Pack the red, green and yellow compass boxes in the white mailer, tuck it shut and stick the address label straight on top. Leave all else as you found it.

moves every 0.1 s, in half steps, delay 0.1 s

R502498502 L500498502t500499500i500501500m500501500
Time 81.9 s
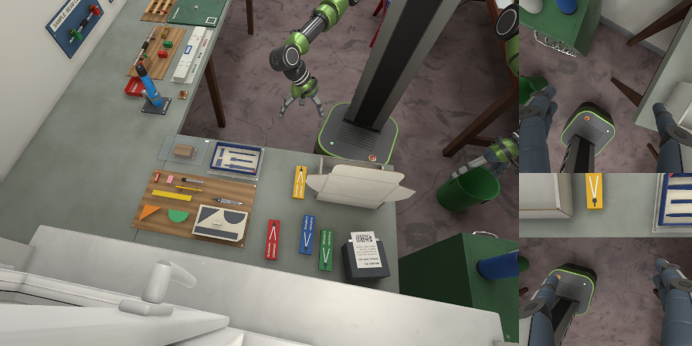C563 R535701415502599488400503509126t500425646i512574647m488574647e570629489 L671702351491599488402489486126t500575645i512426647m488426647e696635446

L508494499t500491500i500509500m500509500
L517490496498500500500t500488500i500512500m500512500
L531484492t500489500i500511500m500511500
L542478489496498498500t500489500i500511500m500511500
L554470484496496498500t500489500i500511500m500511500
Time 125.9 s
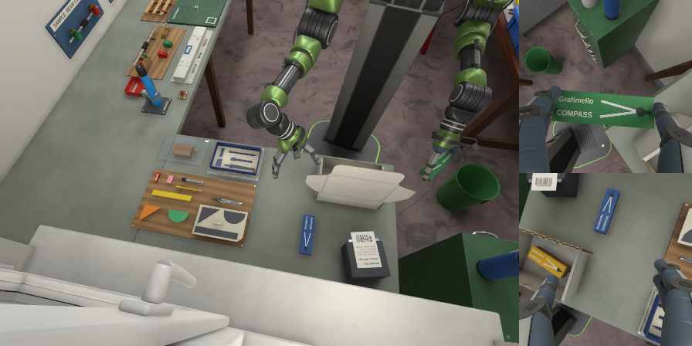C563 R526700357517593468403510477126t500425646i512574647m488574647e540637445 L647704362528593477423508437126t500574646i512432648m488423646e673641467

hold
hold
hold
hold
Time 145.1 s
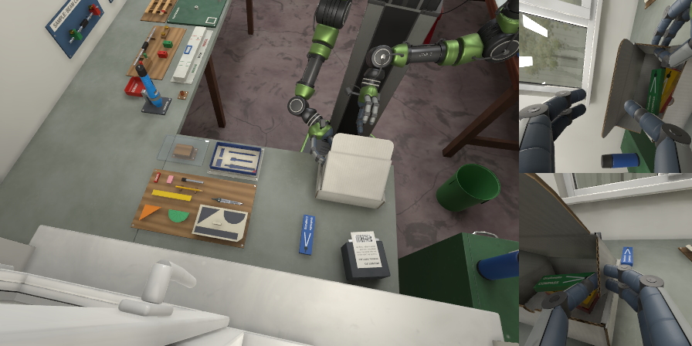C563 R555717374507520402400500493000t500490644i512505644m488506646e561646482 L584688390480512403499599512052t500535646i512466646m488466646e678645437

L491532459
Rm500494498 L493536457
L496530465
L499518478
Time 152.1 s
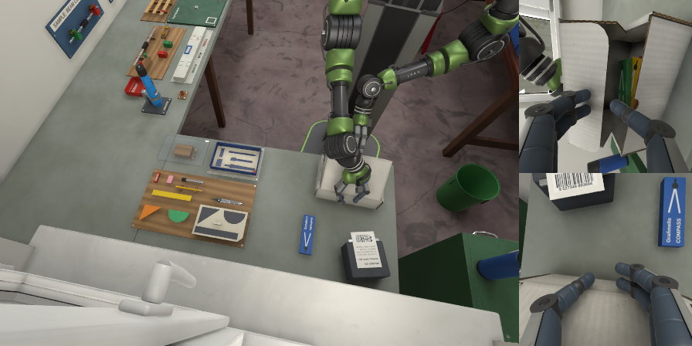C563 R574726339499593462400500503028t500477646i512521647m488521646e559636438 L583715380479535409509594534031t500519644i512471646m488471646e671646439

R516452532 L496502500537500494500t500503501i500496501m500494501
R520444553m500500501 L496504498523500497500t500499501
R524440569t500501500m500498500 L496506496
R526444573 L496506496506500499500i500502500m500499500
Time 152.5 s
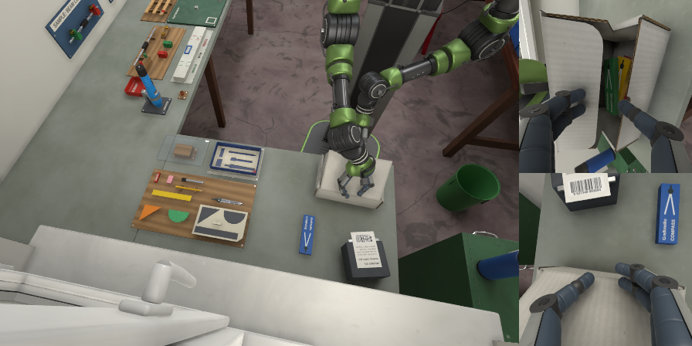C563 R577718344500592462400500502030t500476646i512521647m488525647e560639446 L583716380481553417512585551044t500526645i512465647m488465647e671645440

R524452567m500496499 L496506496i500503500m500501500
R520466555 Li500503500
R512480538m500495499 Li500503501m500500501
L498502498
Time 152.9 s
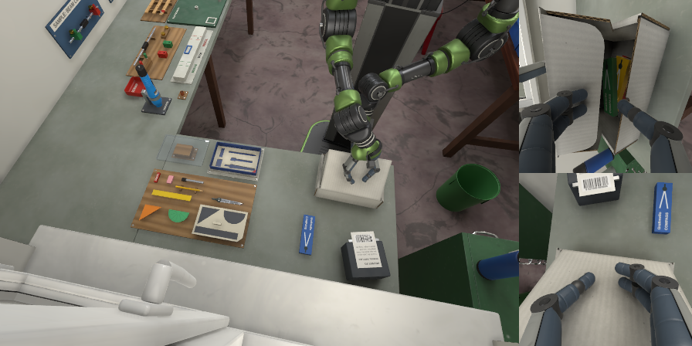C563 R580710352499592461400500501029t500477646i512521647m488525647e561643459 L583717380481554418512584552040t500525646i512468646m488468646e670646440

R503500512m500494499 L498500498m500499501
hold
Rm500494498 Li500499500m500497500
hold
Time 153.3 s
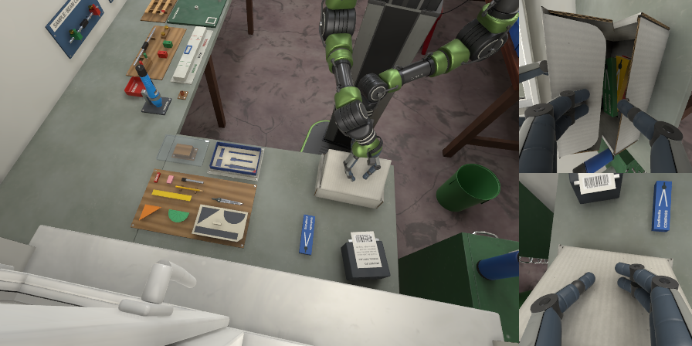C563 R580710354499592461400500501028t500477646i512521647m488523647e561644461 L583717380481554418512584553038t500525646i512470647m488470646e670646440

L498498500502502500500
R503504508 L500496502i500498500
R503508510 L500500504m500496501
R504512515m500494498 L501510506500502500500i500497500
R504516517 L501520508
R506518519 L501528510m500495501
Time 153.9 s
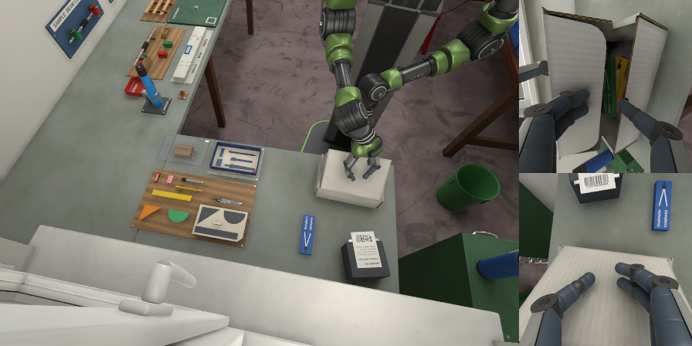C563 R581710354499592461400500501028t500477646i512521647m488522646e561644462 L583718381481554418513584553038t500525646i512470646m488470646e670646440

R506520519m500495499 L501532510i500497501
R506522519 L501532512
R504522519 L501530512
R504522517 L501528512m500495501
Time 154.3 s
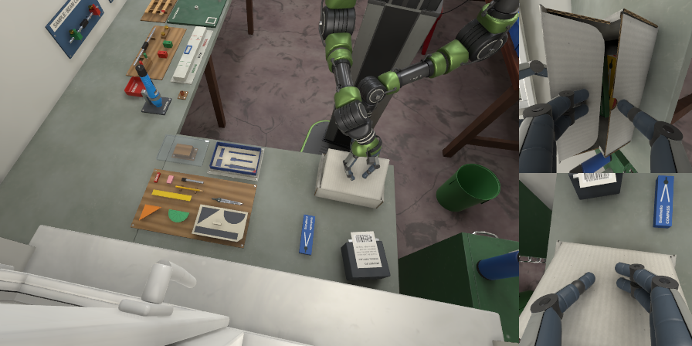C563 R581712356499592461400500501028t500477646i512521647m488522646e561644463 L583722382480554418513584553039t500525646i512469646m488469646e669646440

R504524517 L500520514
R504524517 L502508516m500494501
R504526517 L503496525
R504526515m500496500 L506486535i500497501
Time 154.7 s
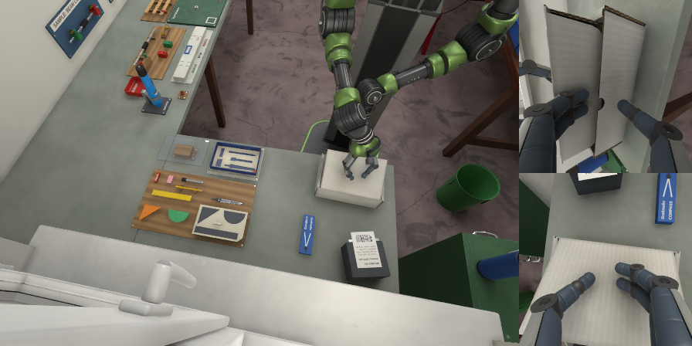C563 R581715357499592461400500501027t500477646i512521647m488521646e561644463 L584726384480554418513584553039t500525646i512469647m488469647e669646439

R504526515 L508482539
R505524511 L509484541i500500499
R503522508m500498500 L507488531i500504499m500504500
R503520506m500499500 L504492521i500506499m500508499
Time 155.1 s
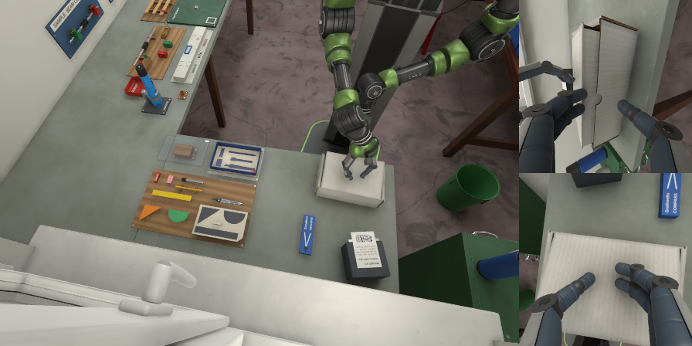C563 R582718359499592462400500501026t500477646i512521647m488519646e561645464 L585724390480554418513584553042t500525646i512467647m488464647e672645439

R501518506 Li500507500m500510499
R501516506m500500501 Li500506500m500508499
R502512504m500501501 Lm500505500
R502510504
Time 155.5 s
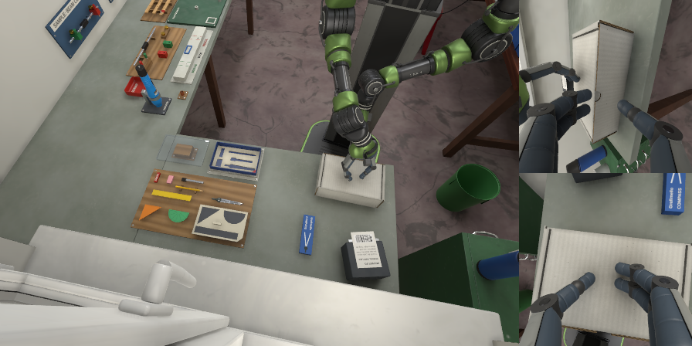C563 R582721359499592462400500502026t500477646i512521647m488519646e561644464 L585724392480554418513584553034t500525646i512474647m488473647e673645439

Rm500502501
Rm500503501
hold
Rm500504501
hold
Rm500504502
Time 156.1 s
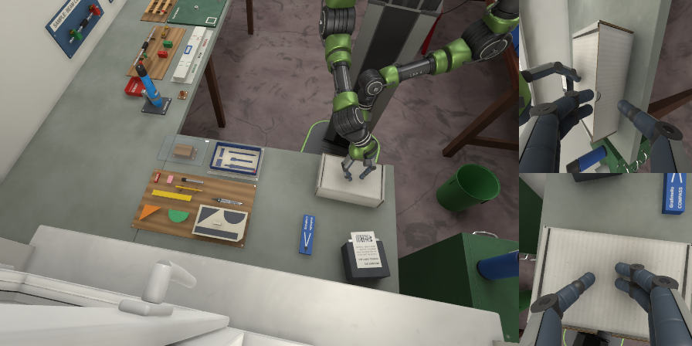C563 R582721359499592462400500502026t500477646i512521647m488520645e561644463 L585724392480554418513584553032t500525646i512476646m488476647e673645439

R500500504t500506500i500495500m500498502 Lt500499500m500501500
R500482504m500497501 Lt500495498i500503499m500504499
R500464504500498500500m500496501 Lt500499500i500501500m500501500
R496452504496492504500t500504499i500497499m500497499 Lt500496499i500503499m500503499
R487454509493484505500t500501500i500499500m500499500 Lt500501500i500499500m500499500
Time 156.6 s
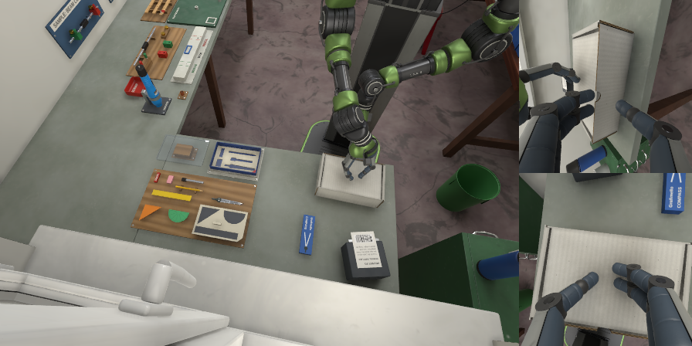C563 R582719360499593462400500501018t500482646i512517647m488517647e561645464 L585724392480554418513584553028t500522645i512477646m488478646e673645439

R472466515489474511500 Lt500501500i500500501m500500501
R453474521484464514500t500499500 Li500500501m500500501
R433480526482456518500
R416482531480448520500 L500494496t500500501
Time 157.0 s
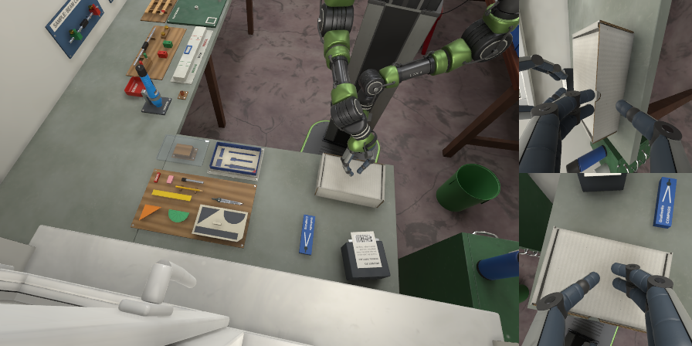C563 R578713361500590457401495490016t500483646i512516646m488517647e560645468 L586723392480554418513584553028t500523645i512477647m488478647e673645439

R406482531479444524500 L502476482498496500500
R400482533479442524500 L504454464496492500500
R396480530481440526500 L505434442494486499500
R396476528483442524500 L505426418490482499500
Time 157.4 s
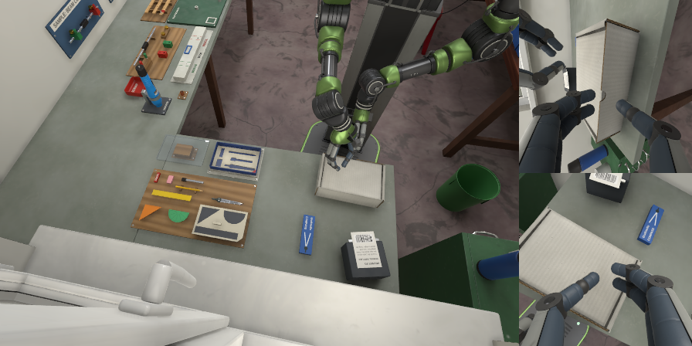C563 R564710366504585447409481462016t500483645i512516646m488517647e559646473 L586721390481554418512584552028t500523646i512478647m488478647e673645440

R401476525485444524500 L500432391486478500500
R411476520488452521500 L497446369484476502500
R428478514490460517500 L493462350485478504500
R448484510494472513500 L490478340489482505500
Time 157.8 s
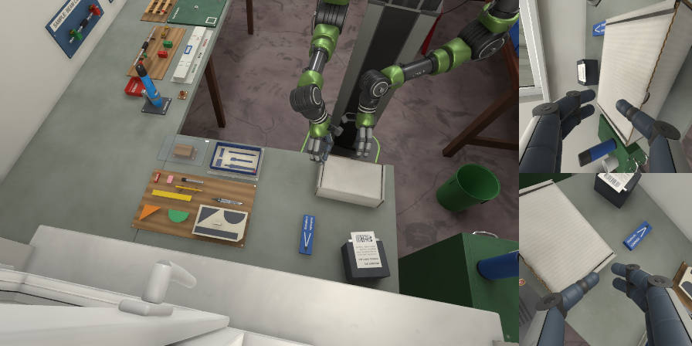C563 R547706370512580442431465437016t500483645i512516646m488517647e557646472 L586709371492548413506588548028t500523646i512478647m488478647e667646440

R469490507497484508500 L489488332494486503500
R487496505500492504500 L487496329498490502500
L485504329500492502500
L483514333502492500500
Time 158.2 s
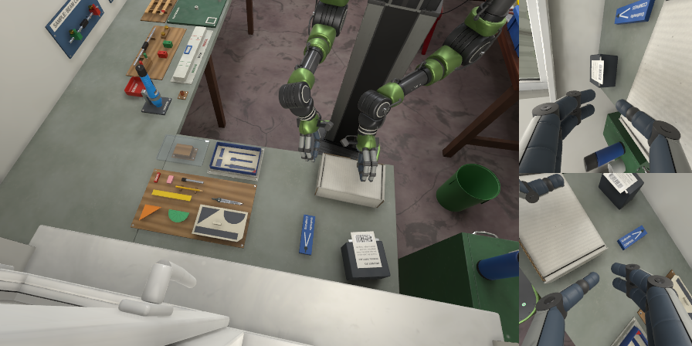C563 R541704371514580441439461432016t500483645i512516646m488517647e556645471 L584707348497545411501589545028t500523646i512478647m488478647e657646434

L482528343502492500500
L484538363500492498500
L486544396500494498500
L492540431
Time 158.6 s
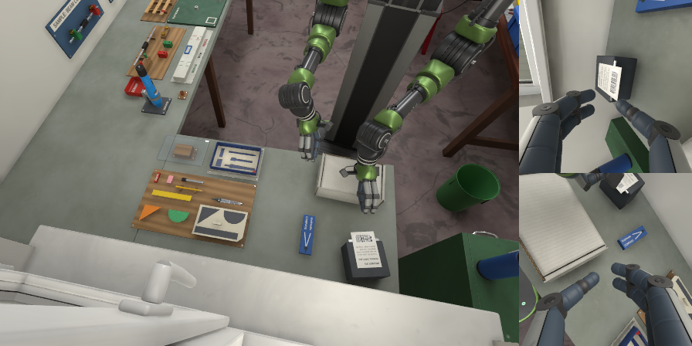C563 R541705371514580442439461431016t500483645i512516646m488517647e556645471 L581711322501546411499589546028t500523646i512478647m488478647e641642419

L496528465500498500500
hold
hold
hold
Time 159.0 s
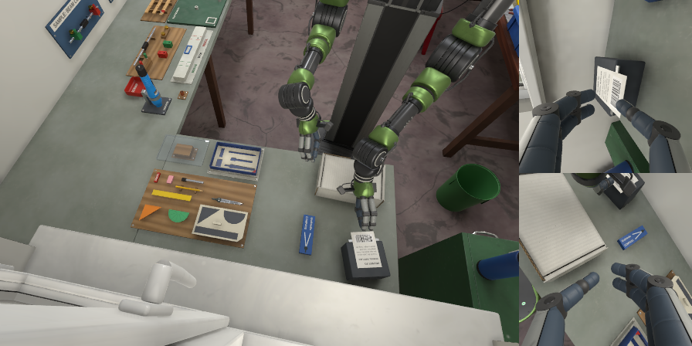C563 R541705371514580442439461431016t500483645i512516646m488517647e556645471 L580717313503545411499589545028t500523646i512478647m488478647e634637410

hold
hold
hold
hold
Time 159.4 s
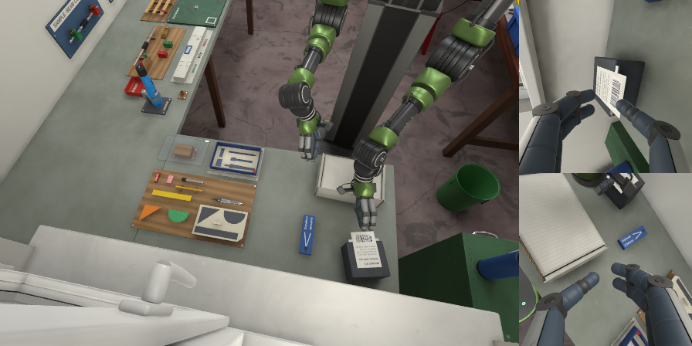C563 R541705371514580442439461431016t500483645i512516646m488517647e556645471 L580717313503545411499589545028t500523646i512478647m488478647e633637409

R502498500
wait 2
L500516498
L501534494
L501542490
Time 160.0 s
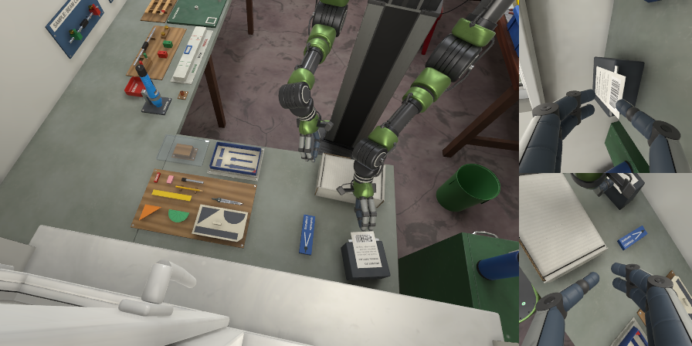C563 R541704371514580442439461431016t500483645i512516646m488517647e556645471 L580718313503545411499589545028t500523646i512478647m488478647e633637409

R500500500 L501538488
L502528484
L502516480
L504506484
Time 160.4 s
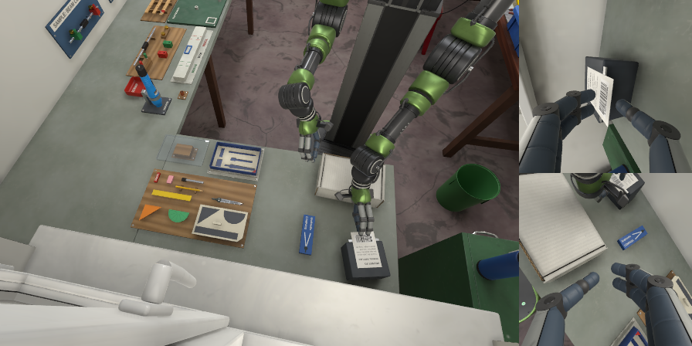C563 R541705370514580442439461431016t500483645i512516646m488517647e556645471 L580724310503545411499589545028t500523646i512478647m488478647e628632403

hold
hold
hold
hold
hold
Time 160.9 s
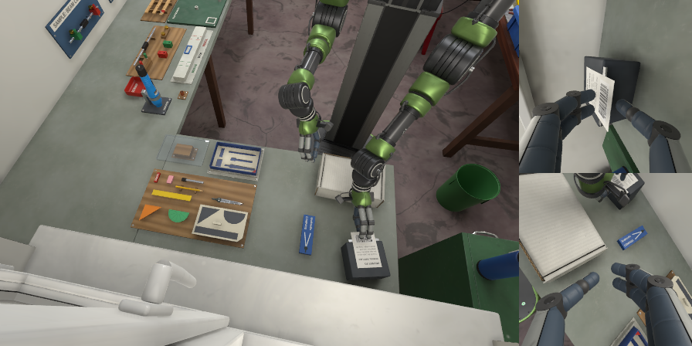C563 R541705371514580442439461431016t500483645i512516646m488517647e556645471 L580725309503545411499589545028t500523646i512478647m488478647e625630399

hold
L502496502
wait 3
Lt500495500i500505500m500505500
Lt500494500m500506500
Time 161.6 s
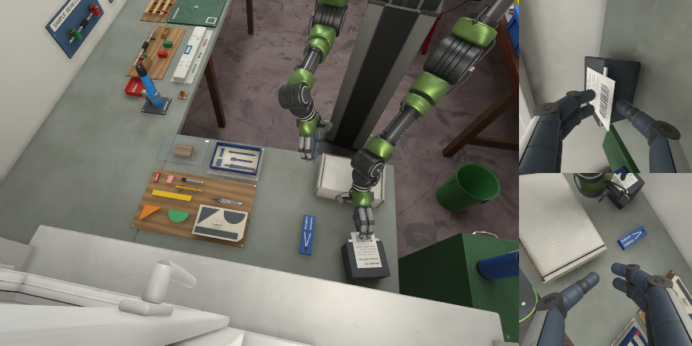C563 R541705371514580442439461431016t500483645i512516646m488517647e556645471 L580724309503545411499589545028t500523646i512478647m488478647e626630400

Lt500494500i500505500m500506500
Lt500494500i500505500m500506500
Lt500494500i500505500m500506500
Lt500494500i500505500m500506500
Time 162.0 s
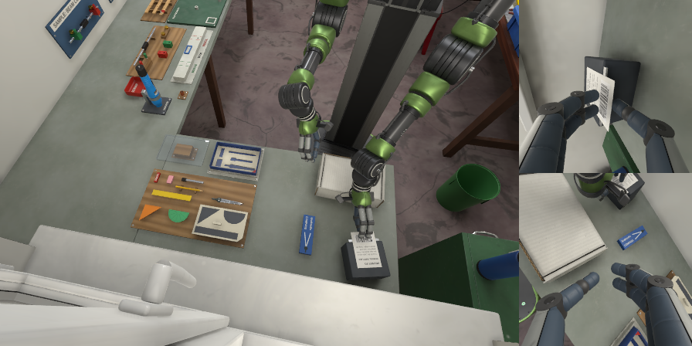C563 R541705370514580442439461431016t500483645i512516646m488517647e556645471 L580724309503545411499589545013t500515646i512484647m488486647e626630400

Lt500494500i500506500m500506500
Lt500494500i500506500m500506500
Lt500495500i500506500m500506500
Li500506499m500502499
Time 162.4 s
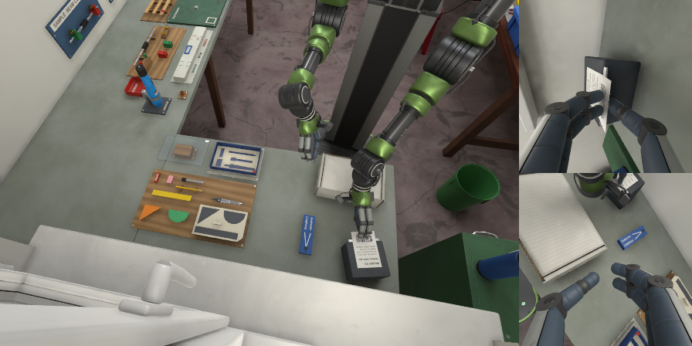C563 R541705371514580442439461431016t500483645i512516646m488517647e556645471 L580724309503545411499589545001t500509646i512490647m488491647e626630400

Lt500495497i500504498m500505497
Lt500490495i500506497m500509496
Lt500486493i500509495m500512495
hold
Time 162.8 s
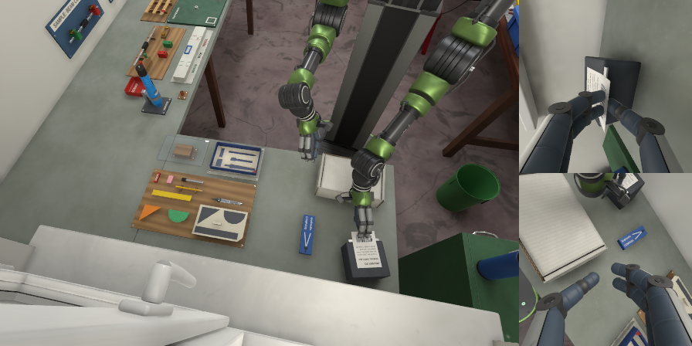C563 R541705371514580442439461431016t500483645i512516646m488517647e556645471 L580724308503545411499589545000t500508646i512492647m488492647e626630400

Lt500488494
Li500509496
hold
hold
L502476500
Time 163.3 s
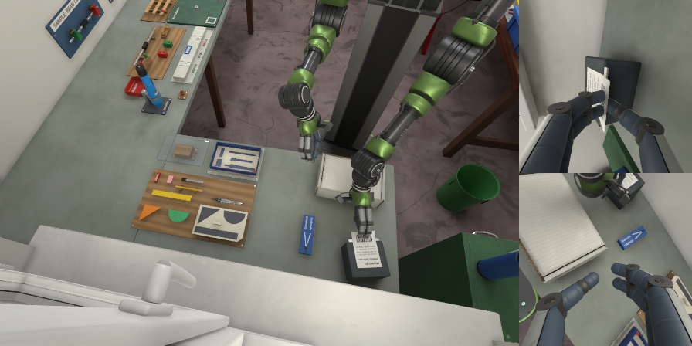C563 R541705370514580442439461431016t500483645i512516646m488517647e556645471 L580724308503545411499589545000t500506645i512492646m488492647e626630400

L502450498
L502426498
L502412498498500502500
L502408498
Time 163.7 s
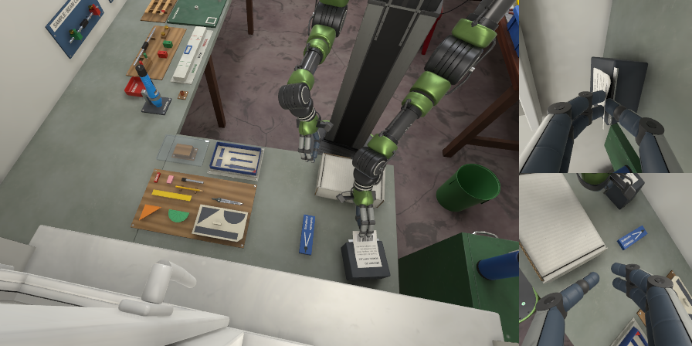C563 R541705370514580442439461431016t500483645i512516646m488517647e556645471 L580719308503546411499589545000t500505644i512492646m488493647e630634404

R502498502 L502410496
L503426506496500500500
L503446523498502500500
L504468553498506500500
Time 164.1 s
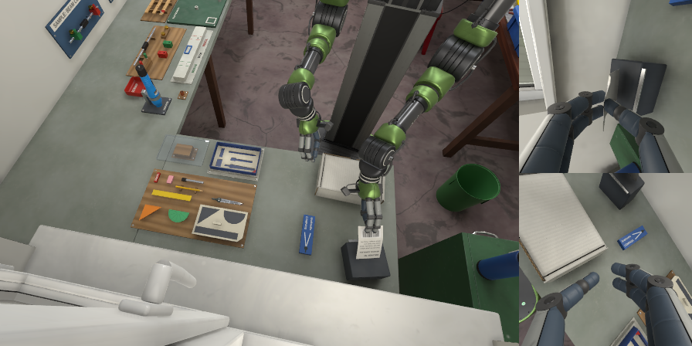C563 R541705371514580441439461431016t500483645i512516646m488517647e556645471 L580705308503545411498589545000t500505644i512492646m488493647e635638410

L503484581498510500500
L504494607498514500500
R504498502 L506498623498516500500
R507502495498492500500 L505500631500518500500
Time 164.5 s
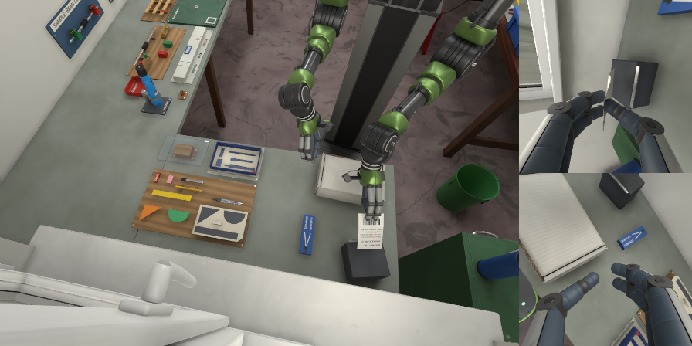C563 R541705370514580442439461431016t500483645i512516646m488517647e556645471 L580701318499544410500590544000t500505644i512492646m488493647e642642419

R514506485498484502500 L505500635500518500500
R521512474496470502500 L505500635500518500500
R528516467496460502500 L505500633500518500500
R533520461494452501500 L505500631500518500500
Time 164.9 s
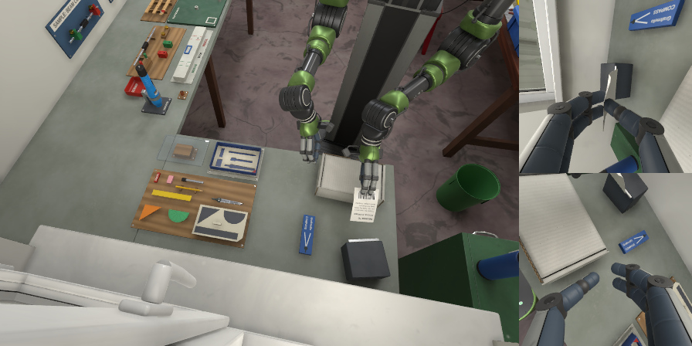C563 R543705369518579442444460428016t500483645i512516646m488517647e555645468 L581701339490544411505590544000t500505644i512492646m488493647e654645432

R537520456494448501500 L505500627500516500500
R537520458494448501500 L505500611498514500500t500491495i500510495
R535516462494452501500 L504500589498512500500
R527514471496462502500 L502500555
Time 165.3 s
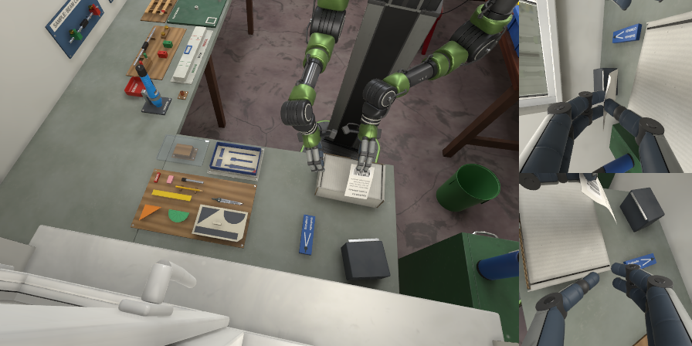C563 R549709362533578446466457417016t500483645i512516646m488517647e552643458 L581701360482544412509590543000t500505644i512493646m488494647e666646439

R521508478496472500500 L503500529
R514504487498482500500
R507502495
hold
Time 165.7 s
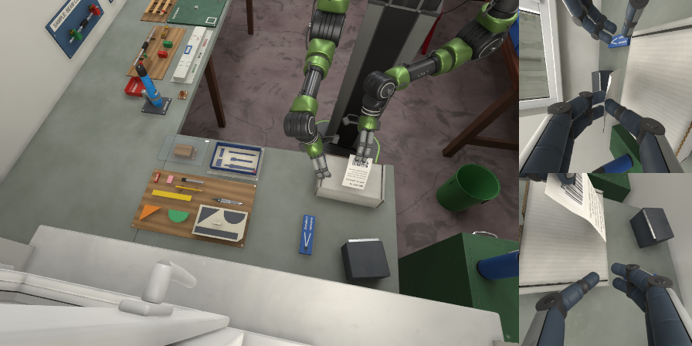C563 R553711358543576452482455413016t500483645i512516646m488517647e551640450 L581701366479544412510590542000t500506644i512493646m488494647e669646441

hold
hold
hold
hold
L500500500
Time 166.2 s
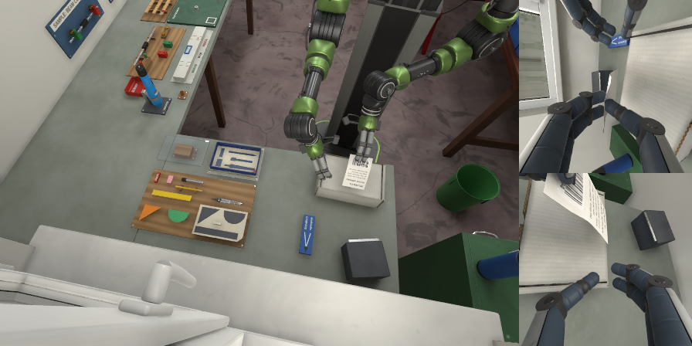C563 R553711357543576452483455412016t500483645i512516646m488517647e551640449 L581701367479544412511590542000t500506644i512493646m488494647e670646441

hold
L498500502
L500500502
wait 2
L502516502500502500500
L504532502
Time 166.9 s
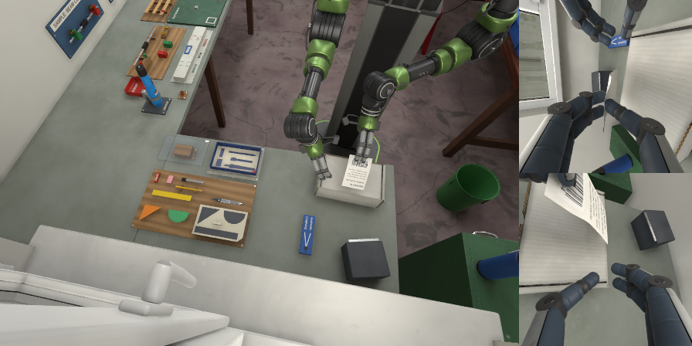C563 R553711357543576452483455412016t500483645i512516646m488517647e551640449 L581702366479544412511590542000t500506644i512493646m488494647e669646441

L503542506502504500500
L505542511504502500500
L504538519508502499500
R504498500 L505538523510500497500
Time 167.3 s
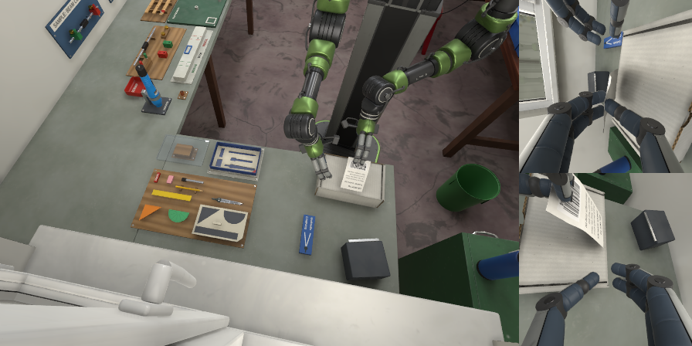C563 R553711357543576452483455412016t500483645i512516646m488517647e551640449 L582708367478545413511589543000t500506644i512493646m488494647e669646441

R521504496 L505536525512500497500
R539510490 L505538523514500498500t500491497i500509496m500510495
R564516485 L506538519514500498500
R581520481 L504536517514500498500
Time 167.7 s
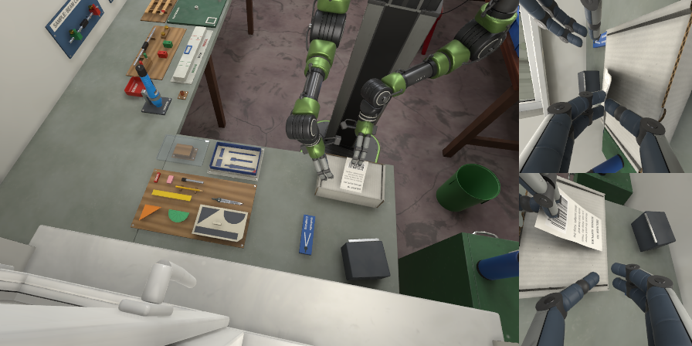C563 R555712357543576452483455412016t500483645i512516646m488517647e551640449 L582714371479550416512587548000t500506644i512493646m488494647e669646440

R583524481 L503526510510500497500
R572526484
R554530488 L502504504
R537532494
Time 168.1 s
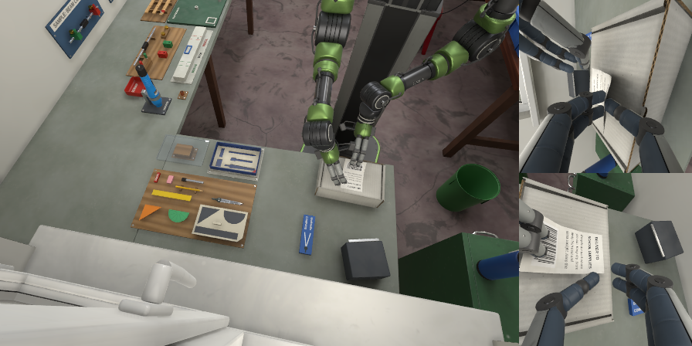C563 R567716354543577452483455412016t500483645i512516646m488517647e554639446 L583719372479555419514583554000t500506645i512493646m488494647e667646440

R520532498
R510526501
R504516500
Rt500498501
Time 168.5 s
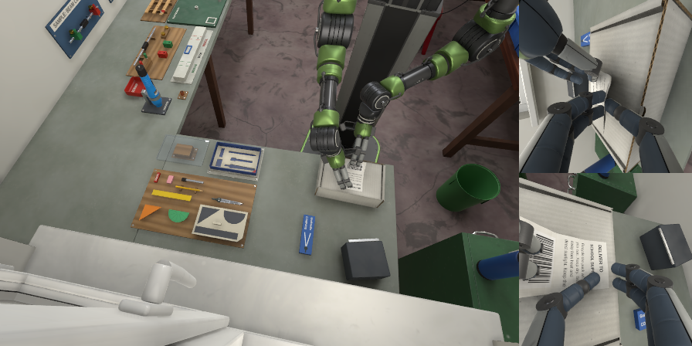C563 R572720353543576452483455412015t500485644i512516646m488517647e555638444 L583719373479556419514583554000t500506645i512493646m488494647e667646440

Rt500496502
Rt500495502
Rt500494503
Rt500493503
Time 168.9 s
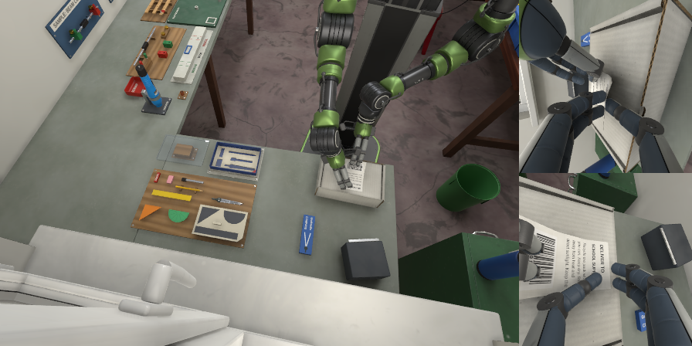C563 R572721353544576452483455412013t500487644i512516646m488517647e555638443 L583719373480556419514583554000t500506645i512493646m488494647e667646440

Lt500495498i500505498m500506498
Rt500492503 Lt500499500i500501500m500501500
Lt500502500i500498500m500498500
Rt500491504 Lt500503500i500497500m500497500
